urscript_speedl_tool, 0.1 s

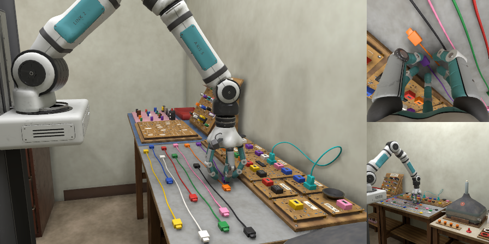R 124 350 847, 0 100 -1, -22 1 97, 44, tips 0 -30 147, 28 -9 147, 18 24 147, -18 24 147, -28 -9 147. Base. Camera 373, 0 22 98, 100 0 0

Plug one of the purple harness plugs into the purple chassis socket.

speedl(in_tool([0.003, -0.003, 0.020, 0.00, 0.00, 0.00]), a=5)
rq_move(184)
set_thumb([0.000, 0.000, 0.000])
set_index([0.000, 0.000, 0.000])
set_middle([0.000, 0.000, 0.000])
set_ring([0.000, 0.000, 0.000])
set_little([0.000, 0.000, 0.000])
set_base([0.000, 0.000, 0.00])
